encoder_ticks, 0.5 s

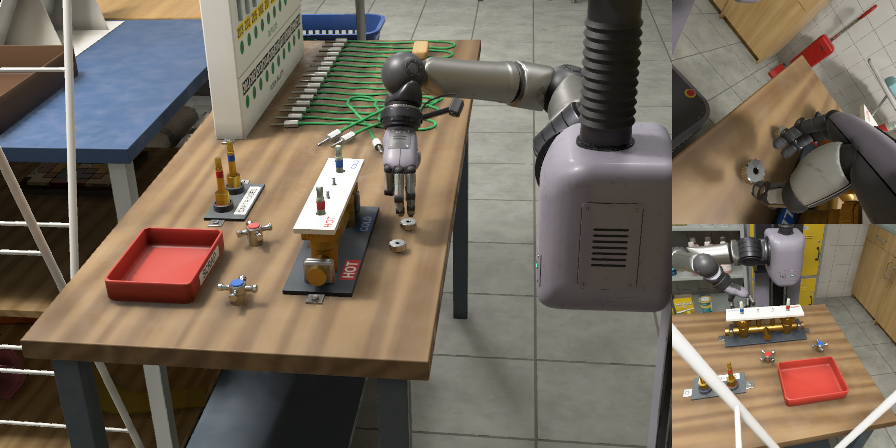R joints 133 97 61 126 -54 -83 -56, 318 -221 847, 0 1 -100, 1 100 1, 37, tips 13 15 104, 20 64 105, 5 64 105, -8 34 55. Torso joints 595. Base. Camera 168 1147 1495, 17 -88 -44, -99 -16 -6
3562,3151,2740,3485,1428,1102,1408,37,13,15,104,20,64,105,5,64,105,-8,34,55,595,0,0,2048

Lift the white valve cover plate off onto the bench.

3653,3032,2831,3516,1271,1205,2057,70,13,-2,104,20,81,105,5,81,105,-8,34,55,595,0,0,2048
